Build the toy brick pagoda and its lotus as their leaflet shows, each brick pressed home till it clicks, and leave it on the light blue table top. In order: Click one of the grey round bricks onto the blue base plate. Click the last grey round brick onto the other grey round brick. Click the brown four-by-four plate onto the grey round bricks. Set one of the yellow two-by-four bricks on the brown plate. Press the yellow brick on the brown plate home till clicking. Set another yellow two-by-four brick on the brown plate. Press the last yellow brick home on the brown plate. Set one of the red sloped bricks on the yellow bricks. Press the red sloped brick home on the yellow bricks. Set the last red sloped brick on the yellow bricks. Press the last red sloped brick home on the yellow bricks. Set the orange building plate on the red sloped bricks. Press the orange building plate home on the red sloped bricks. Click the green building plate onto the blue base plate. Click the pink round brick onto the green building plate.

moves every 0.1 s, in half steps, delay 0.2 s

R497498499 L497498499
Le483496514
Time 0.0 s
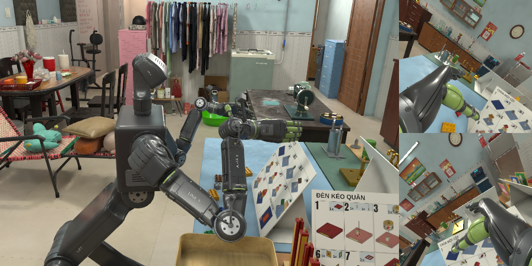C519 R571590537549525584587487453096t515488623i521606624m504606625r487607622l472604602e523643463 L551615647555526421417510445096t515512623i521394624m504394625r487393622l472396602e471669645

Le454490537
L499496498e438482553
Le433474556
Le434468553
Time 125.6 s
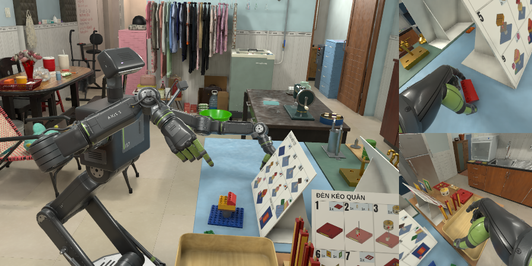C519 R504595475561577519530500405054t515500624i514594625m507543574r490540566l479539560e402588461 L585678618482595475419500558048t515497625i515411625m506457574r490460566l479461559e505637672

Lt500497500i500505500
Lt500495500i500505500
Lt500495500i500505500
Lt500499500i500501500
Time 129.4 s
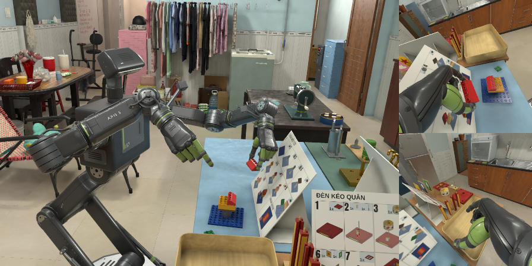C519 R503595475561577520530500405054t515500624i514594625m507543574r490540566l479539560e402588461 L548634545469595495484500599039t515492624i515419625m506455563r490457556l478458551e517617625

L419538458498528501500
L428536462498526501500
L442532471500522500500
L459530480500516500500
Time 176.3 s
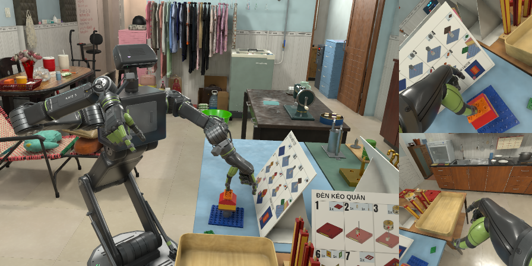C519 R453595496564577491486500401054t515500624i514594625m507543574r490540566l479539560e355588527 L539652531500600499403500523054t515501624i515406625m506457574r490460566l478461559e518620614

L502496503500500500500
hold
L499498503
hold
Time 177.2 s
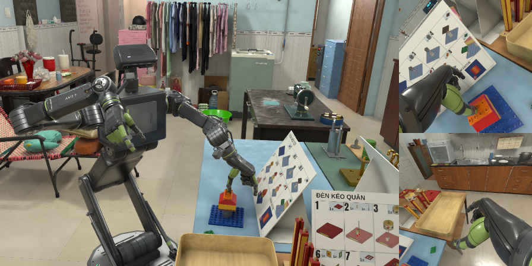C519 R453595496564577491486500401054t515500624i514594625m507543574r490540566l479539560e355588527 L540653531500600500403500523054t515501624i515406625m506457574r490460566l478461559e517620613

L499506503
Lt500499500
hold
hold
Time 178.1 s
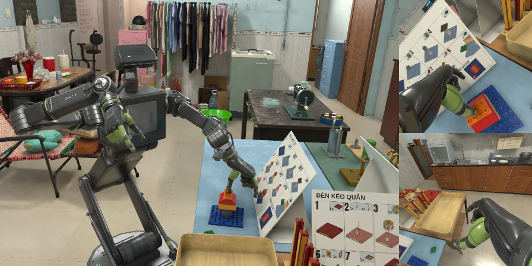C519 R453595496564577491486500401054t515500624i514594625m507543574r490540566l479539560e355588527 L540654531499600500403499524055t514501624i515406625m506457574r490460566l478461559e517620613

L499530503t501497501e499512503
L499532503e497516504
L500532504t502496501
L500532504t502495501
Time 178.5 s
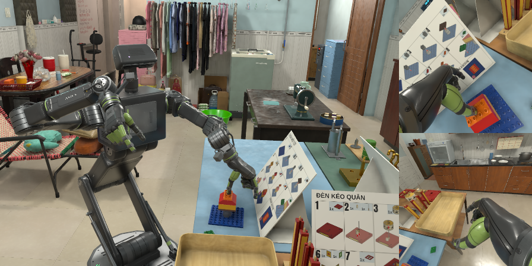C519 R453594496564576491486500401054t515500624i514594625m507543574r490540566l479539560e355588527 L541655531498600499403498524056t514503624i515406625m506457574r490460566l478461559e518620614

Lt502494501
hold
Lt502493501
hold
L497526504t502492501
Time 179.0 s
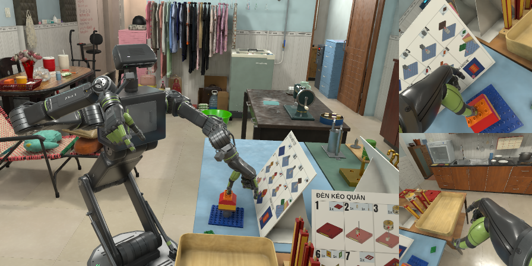C519 R453595497564576491486500401054t515500624i514594625m507543574r490540566l479539560e355588527 L541655531497600500403497524056t514503624i515406625m506457574r490460566l478461559e517620613

L494520506
L491514505t502492501
L491510505
L491506505501500493500t502495501
L492502507t503497501
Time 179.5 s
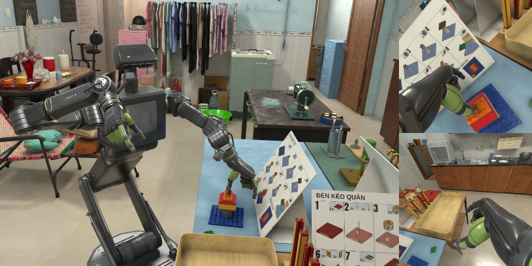C519 R453595496564577491486500401054t515500624i514594625m507543574r490540566l479539560e355588527 L539655532497600500403497524052t515498624i515406625m506457574r490460566l478461559e518621614

L494498506t503499501
L496492505t502501500
L497486504t501503500
L499480503
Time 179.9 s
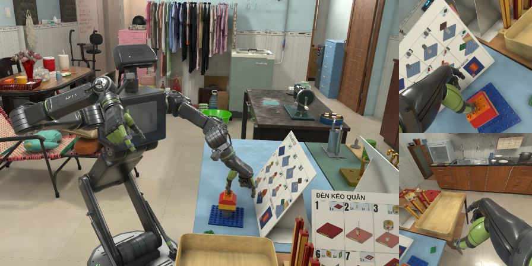C519 R453595496564577491486500401054t515500624i514594625m507543574r490540566l479539560e355588527 L538654532499600500403499524049t516495625i515406625m506457574r490460566l478461559e518621614

Lt500504499
Lt499503499
hold
Lt499502500
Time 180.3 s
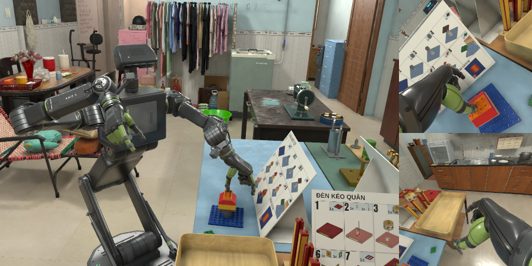C519 R453595496564577491486500401054t515500624i514594625m507543574r490540566l479539560e355588527 L538652532500600500403500524052t517498625i515406625m506457574r490460566l478461559e518620614

Lt499501500
Rt500499500i500501500
Rt500495500i500505500
Rt500491500i501509499
Rt500490499i501509498
Rt500493499
hold
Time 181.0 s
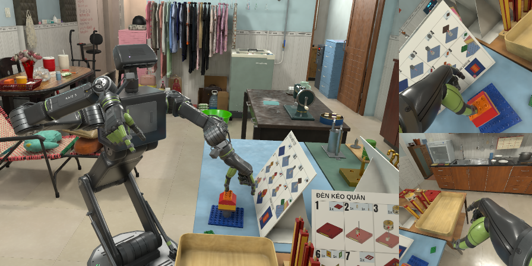C519 R453595496564577491486500401064t515493624i515601625m507543574r490540566l479539560e355588527 L538652532500600500403500524054t515500624i515406625m506457574r490460566l478461559e518620614

hold
hold
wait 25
R510518522500496504500t500504501i499493502 L512474516496498500500
R522540543501492506500t500511501i499481496 L527454531490496503500
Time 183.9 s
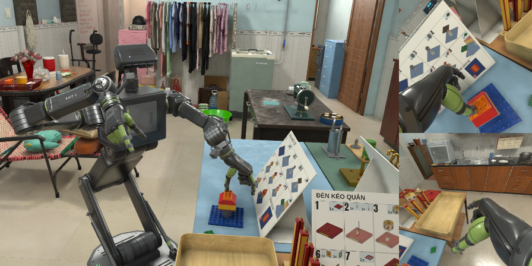C519 R453595496564577491486500401071t515488623i515605623m507543574r490540566l479539560e355588527 L538652532500600500403500524054t515500624i515406625m506457574r490460566l478461559e518620614

R532558560500490509500t500513501i500482495 L547448551484494504500
R535566567500488512500t500512498i500485488 L560456567480492505500
R537570571501486513500t500510493i502488486 L568460576475490505500e561510580
R537572571502486512500t501512486i501494491 L567462579475490505500e557508590
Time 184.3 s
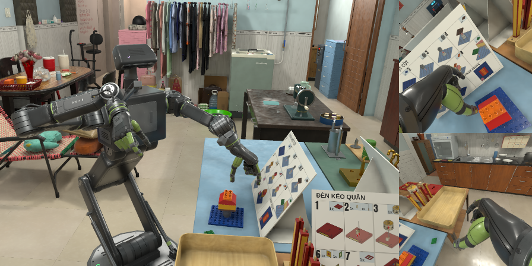C519 R459607507559581496493500400048t515501624i515584618m507543574r490540566l479539560e359590526 L547643541498599490402501519054t515500624i515406625m506457574r490460566l478461559e528620624

R538572568502486512500t501511485i501497495 L561462585475490505500
R540574563500486512500t501509492i500501500e555500488 L550464589475490505500
R550576548500486512500t499503501i500496498m500500499r500500499l500500499 L538466596474490503500
R559578531500486512500t499500500i500498499m499500500r499500500l500499500 L525466601476490502500
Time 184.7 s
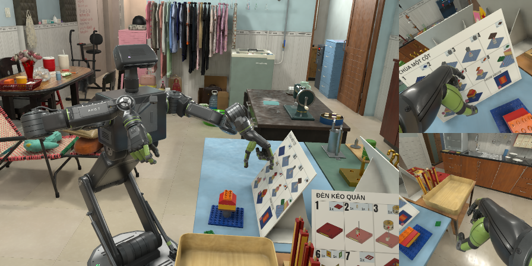C519 R467623522551586502503501400030t516515609i516577608m507543574r490540566l479539560e368590523 L560635558497596471401500512054t515500624i515406625m506457574r490460566l478461559e539623644

R569574505500486512500t499501498r500500499 L510468604476490502500
R574570484498486513500t501508494i501495498m500500497r500500498l501500498 L497468605476490502500
R576564469498488513500t501502496i500500501m501500500r500500501l501500500e573520496 L491470603476490502500
R576560460498488513500t500498500i500499500m500500501r500500501e572514501 L490472597478492501500
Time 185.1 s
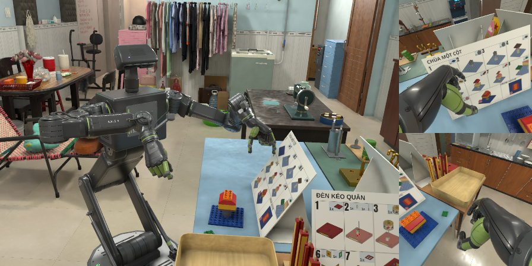C519 R481640524542590507514501401026t515518608i516574607m506543574r490540565l479539559e384595520 L563628579499588453400501504054t515500624i515406625m506457574r490460566l478461559e543628668

R576560455497486511500t500497500i499503501m500500502l500500501 L489474586480494502500
R575558453497486511500t500499500 L489478575483494503500e488488594
R575556453497488511500 L492482559487494501500e487484579
R570554456496488509500 L493486545490496499500
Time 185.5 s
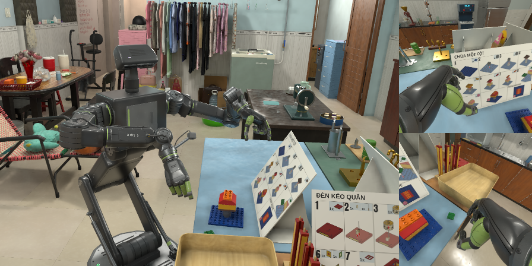C519 R497654515533594510524502403026t516518607i516575607m506543574r490540566l479539559e400599521 L561622598501580440400500498054t515500624i515406625m506457574r490460566l478461559e541627690

R561552461498490508500 L495492524
R550546467497492506500 L498494508498500501500
R535538476496494505500 L497498499
R519532485497496502500
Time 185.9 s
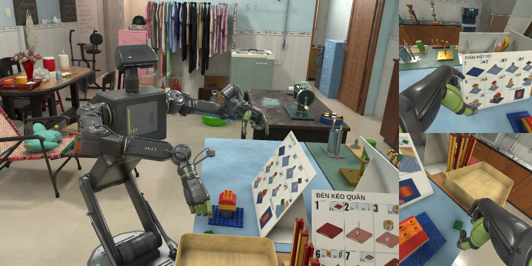C519 R511666507525596510531502405026t516518606i516575607m506543574r490540566l479539559e414605525 L561621604503577436400500496054t515500624i515406625m506457574r490460566l478460559e539626698

R507516492
R499504498
R497496499500500500500
hold
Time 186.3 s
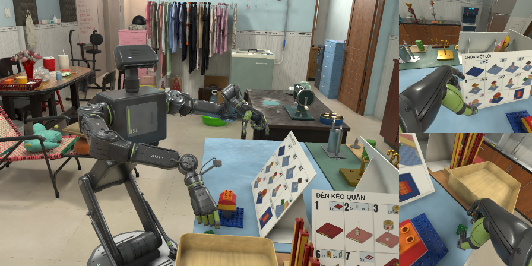C519 R514671505523597510533501406026t516518606i516575607m506543574r490540566l479539559e418608526 L561621604502577436400500496054t515500624i515406625m506457574r490460566l478460559e539626698

hold
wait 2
R497496499 L495496498
hold
hold
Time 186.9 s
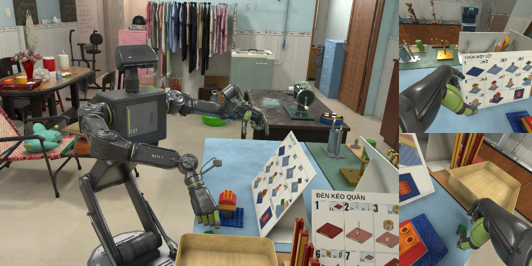C519 R514670505523597510533502406026t516518606i516575607m506543574r490540566l479539559e418608527 L561621604502577436400500496054t515500624i515406625m506457574r490460566l478460559e539626698

hold
R493518499499500498500
R487540498499502498500e500514500
R487552498
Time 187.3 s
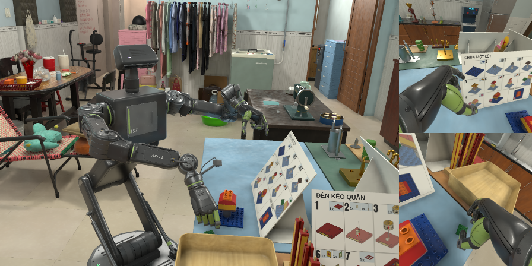C519 R514671505523597510533501406026t516518606i516575607m506543574r490540566l479539559e418609526 L561621603502577436400500496054t515500624i515406625m506457574r490460566l478461559e539626698

R490548499499502498500
R493542499
R496532500500502500500
R497516502
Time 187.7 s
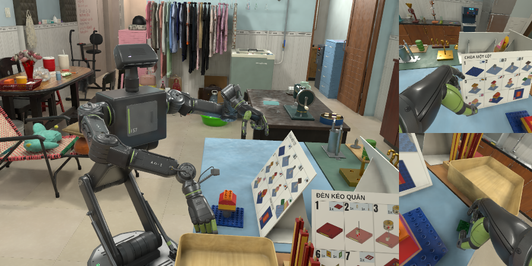C519 R512681505524597509532501405026t516518606i516575607m506543574r490540566l479539559e418614527 L561621603502577436400500496054t515500624i515406625m506457574r490460566l478461559e539625698

hold
hold
hold
R497500499t500504500i500495500
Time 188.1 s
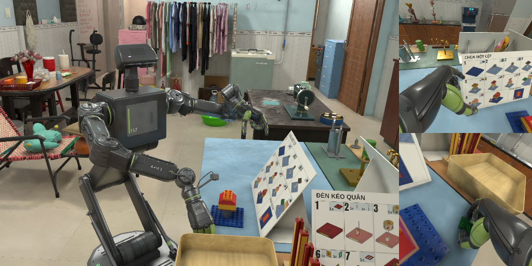C519 R512684504524597509531501405025t516519606i516575607m506543574r490540566l479539559e418615527 L561621604502577436400500496054t515500624i515406625m506457574r490460566l478460559e539625698

R497492499
hold
Ri500496500 L496496500
R497496502t500501500i500496500
Ri500496500
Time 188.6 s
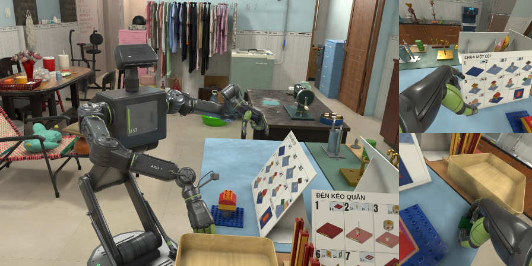C519 R512683504524597509531501405019t517523606i517571607m506543574r490540566l479539559e418614527 L561621603502577436400500496054t515500624i515406625m506457574r490460566l478460559e539625698

Rt501503500i501496500
Rt501504500i501496500
Rt500502500i500500501
Rt500505498i500495498m500500499r500500499l500500499
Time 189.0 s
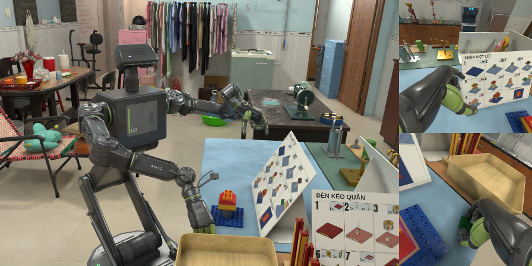C519 R512683504524597509531501405016t517524607i518566608m506543574r490540566l479539559e418614527 L561621603502577436400500496054t515500624i515406625m506457574r490460566l478461559e539625698

Rt500510496i501490495m500500497r500500497l500500497
Rt501514495i503486493l501500497
Rm500500497r500500497
Rt501515494i503485493m500500497r500500497l501501497
Rm500500497
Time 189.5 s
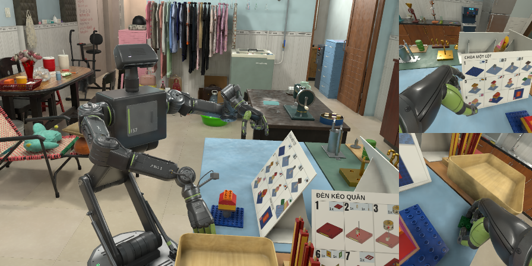C519 R512683505524597509531501405015t517525607i518567608m506543572r490540563l479539557e418614527 L561621603502577436400500496054t515500624i515406625m506457574r490460566l478460559e539625698

Rm500500497r500500497
R498496501m500500497r500501497l500500498
R498476508499496498500
R499456514499492498500m500500497r500501497l500501498
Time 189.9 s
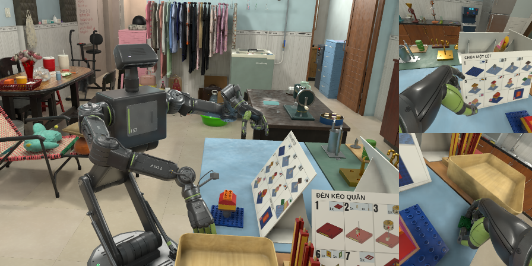C519 R512683505524597509531501405015t517525607i519567608m506543568r490540560l479540554e418614527 L561621603502577436400500496054t515500624i515406625m506457574r490460566l478461559e539625698

R498450513500482500500
R498456508500472500500e483470491
R497462504499468498500m500501498r499501499l500501499e483474491
R498462501499468498500e479482491
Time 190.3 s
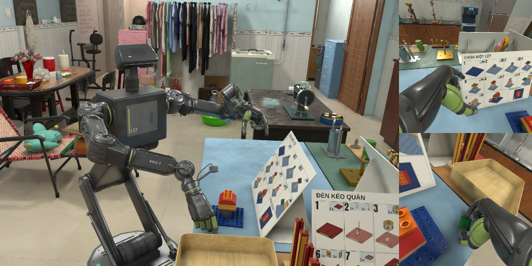C519 R512675507523597511540501408015t517525607i519567608m506543565r490541557l479541552e414609525 L561621603502577436400500496054t515500624i515406625m506457574r490460566l478461559e539625698

R497462504500466500500
R494464510500466500500m500501499r500502499
R492470518499466498500
R488482527499466498500
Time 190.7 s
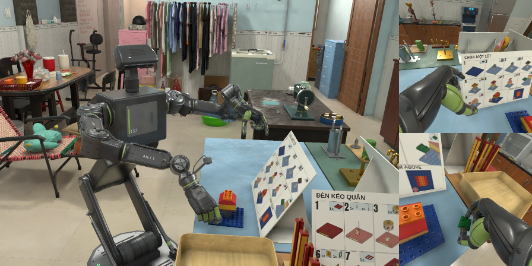C519 R512667508520597516562500421016t517525607i519567608m506544563r490542556l478542551e410606523 L561621603502577436400500496054t515500624i515406625m506457574r490460566l478461559e539626697

R486490533500468500500
R486498533500468500500
R488504532500466500500
R490508531500466500500
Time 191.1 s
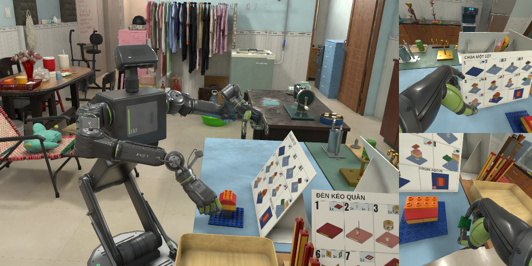C519 R510664514516597520579499439016t517525607i519567608m506545562r490543556l478542551e405606522 L561620603502577436400500496054t515500624i515406625m506457574r490460566l478460559e539626697

R501514522499468498500
R512520516501468497500
R520522516502466499500
R520522516500468500500
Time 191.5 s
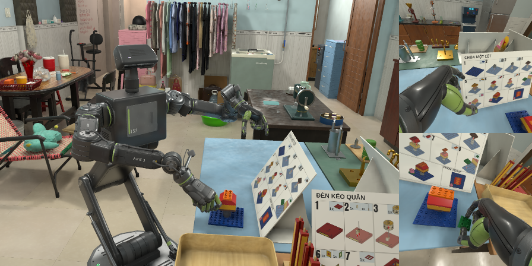C519 R509667520512597523592498460016t517525607i519567608m506545562r490543556l478542551e406610522 L561620603502577436400500496054t515500624i515406625m506457574r490460566l478460559e539626697

R516524512500474500500e530524513
R509526509499482498500
R503516505499490498500
R498506501
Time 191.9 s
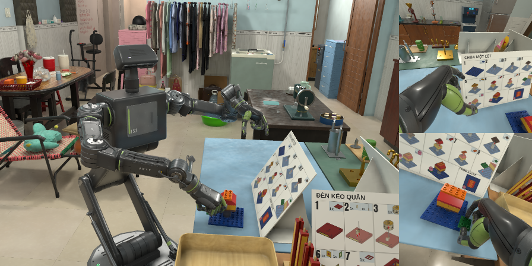C519 R513672523506596526598499480016t517525607i519567608m506545562r490543556l478542551e412616525 L561621603502577436400500496054t515500624i515406625m506457574r490460566l478460559e539626698

hold
hold
R502508503
R504520507
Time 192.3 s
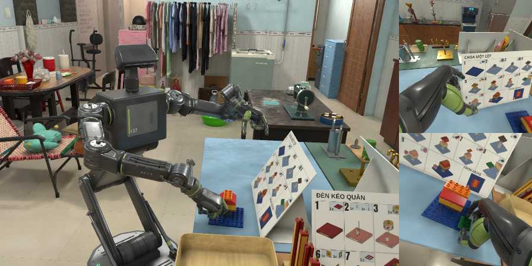C519 R514674523506596526599498483016t517525607i519567608m506545562r490543556l478542551e412617525 L561621603502577436400500496054t515500624i515406625m506457574r490460566l478461559e539626698

R503526505501500502500
R499524503
R498514501
hold
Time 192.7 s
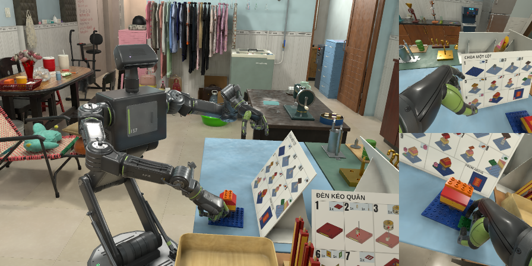C519 R515678524505596526599499483016t517525607i519567608m506545562r490543556l478542551e414620526 L561621603502577436400500496054t515500624i515406625m506457574r490460566l478461559e539626698

hold
R497500502
R499502503499502498500
R499504503
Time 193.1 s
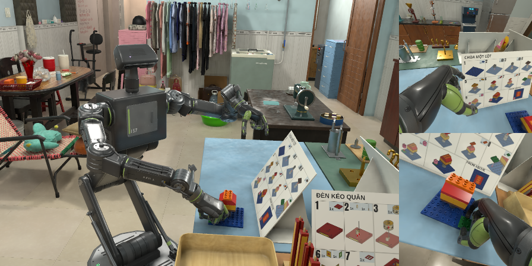C519 R515680524506596526599499483016t517525607i519567608m506545562r490543556l478542551e414620526 L561620603502577436400500496054t515500624i515406625m506457574r490460566l478460559e539626698

R498508501
R496510500
R496512500
hold
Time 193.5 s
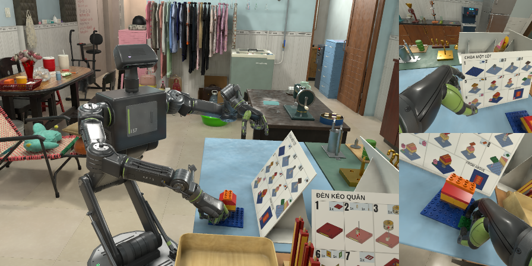C519 R515680524507596525598498482016t518525607i518567608m506545562r490543556l478542551e414620526 L560620604502577436400500496054t515500624i515406625m506457574r490460566l478460559e539626698

hold
R497502502
R497494504
R496494505
R494494506
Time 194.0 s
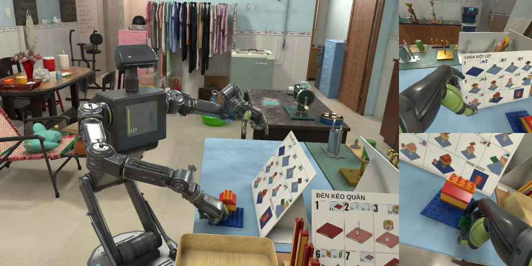C519 R515680524506596526598498482016t517525607i518567609m506545562r490543556l478542551e414620526 L561621603502577436400500496054t515500624i515406625m506457574r490460566l478460559e539626697

R495498503
R497502502
R497506499
R497506499
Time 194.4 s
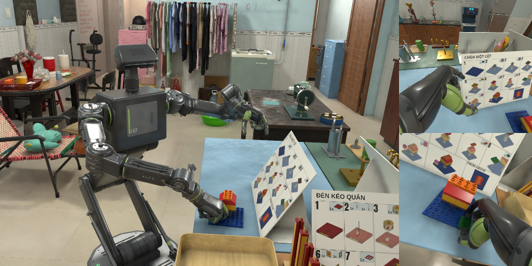C519 R515680525506596526598498482016t517525607i518567608m506545562r490543556l478542551e414620526 L561620603502577436400500496054t515500624i515406625m506457574r490460566l478460559e539626698

hold
hold
R496504497
R495502496
hold
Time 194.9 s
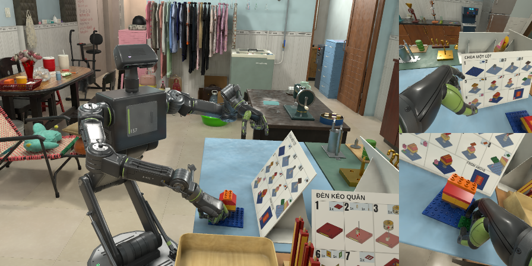C519 R515680525507596526598498482016t518525607i518567608m506545562r490543556l478542551e414620526 L561621603502577436400500496054t515500624i515406625m506457574r490460566l478461559e539626697

R500500500
R499500503
R498500505
R496500505
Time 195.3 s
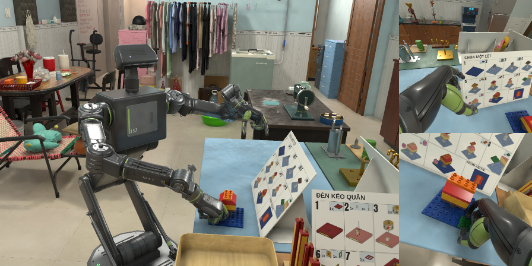C519 R515680525506596526598498482016t517525607i518567608m506545562r490543556l478542551e414620526 L561621603502577436400500496054t515500624i515406625m506457574r490460566l478460559e539626697

R492500502
R493500499
R495500496t502515494
R500500496
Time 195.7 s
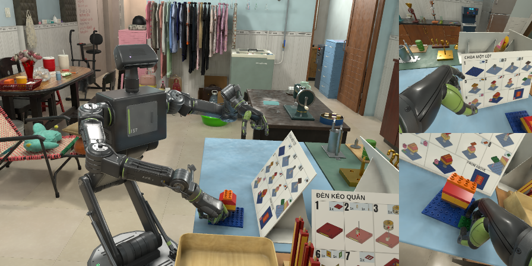C519 R514680525506596526598498482016t517525607i518567608m506545562r490543556l478542551e413620526 L561621603502577436400500496054t515500624i515406625m506457574r490460566l478460559e539626698

R503500496
R500502500
R497504502
hold
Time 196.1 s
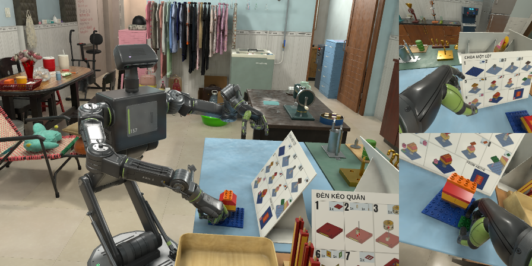C519 R515680524506596526598498482016t518525607i519567608m506545562r490543556l478542551e414621526 L561620603502577436400500496054t515500624i515406625m506457574r490460566l478461559e539626697

hold
R496508500
R496512500e503498501
R496514500498502501500e503498501
R495516498
